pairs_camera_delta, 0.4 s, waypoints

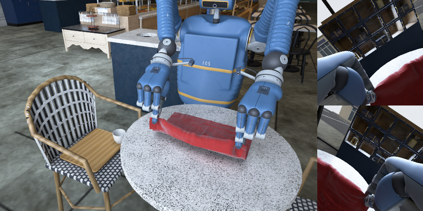R -17 46 910, -10 96 24, -37 19 -91, 0, tips 27 62 198, 34 85 201, 11 72 101, -19 69 90. L 285 125 771, -16 95 26, 48 -15 86, 0, tips 26 -59 198, 31 -83 200, 11 -72 101, -19 -69 90. Camera 1345, 1 -88 -48

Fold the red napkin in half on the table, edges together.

R: position x=+30 y=-50 z=+43 rotation rx=-6.3 ry=-3.0 rz=+1.0 thumb thumb_x=+1 thumb_y=+24 thumb_z=-9 index index_x=+1 index_y=-27 index_z=-11 middle middle_x=+0 middle_y=+0 middle_z=+0 ring ring_x=+0 ring_y=+0 ring_z=+0 | L: position x=+31 y=-52 z=+43 rotation rx=-5.7 ry=+0.3 rz=+4.1 thumb thumb_x=+3 thumb_y=-25 thumb_z=-9 index index_x=+4 index_y=+25 index_z=-10 middle middle_x=+0 middle_y=+1 middle_z=+1 ring ring_x=+0 ring_y=+1 ring_z=+1
